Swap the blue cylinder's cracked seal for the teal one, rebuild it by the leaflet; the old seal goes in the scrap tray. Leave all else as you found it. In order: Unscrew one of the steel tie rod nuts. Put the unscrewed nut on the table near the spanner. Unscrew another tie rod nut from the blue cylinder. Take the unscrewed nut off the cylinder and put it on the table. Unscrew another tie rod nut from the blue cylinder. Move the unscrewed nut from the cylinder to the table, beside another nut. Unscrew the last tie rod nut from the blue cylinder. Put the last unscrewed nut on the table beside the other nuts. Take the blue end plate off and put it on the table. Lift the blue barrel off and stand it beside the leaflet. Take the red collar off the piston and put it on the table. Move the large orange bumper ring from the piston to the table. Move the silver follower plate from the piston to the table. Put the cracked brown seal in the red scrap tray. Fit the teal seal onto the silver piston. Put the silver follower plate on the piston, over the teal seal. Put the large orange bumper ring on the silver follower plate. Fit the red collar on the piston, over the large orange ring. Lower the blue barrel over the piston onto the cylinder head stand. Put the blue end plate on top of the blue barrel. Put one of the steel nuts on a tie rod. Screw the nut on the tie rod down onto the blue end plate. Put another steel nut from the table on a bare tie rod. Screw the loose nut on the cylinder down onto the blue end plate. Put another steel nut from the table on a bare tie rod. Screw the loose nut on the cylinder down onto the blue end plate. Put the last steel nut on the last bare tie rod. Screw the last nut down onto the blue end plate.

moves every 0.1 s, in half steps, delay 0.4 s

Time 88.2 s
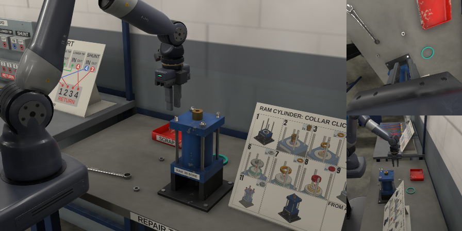C521 R502612558500600501572499570025e443508520

R520484469500558500500
R513496479500548500500
R509500485500542500500
R507506489500540500500
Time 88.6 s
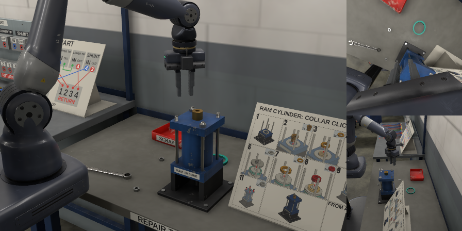C521 R510599546500600500599500510025e441505512

R505512492500540500500
R503518492500544500500
R504524494500542500500
R502532496500528500500
